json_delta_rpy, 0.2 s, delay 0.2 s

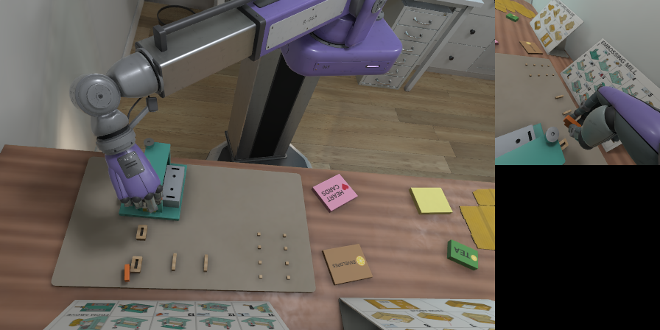R 455 -526 150, -3 9 -100, 93 37 1, 4, tips 15 39 121, 23 58 122, 5 57 123, -8 28 64, -17 31 57. Base. Camera 800 -519 766, -53 27 -81, 23 96 18

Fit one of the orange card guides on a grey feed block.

{"arm": {"position": {"x": -8.1, "y": 5.0, "z": 15.6}, "rotation": {"roll": 0.4, "pitch": -0.2, "yaw": -13.3}, "grip": 0.00}}
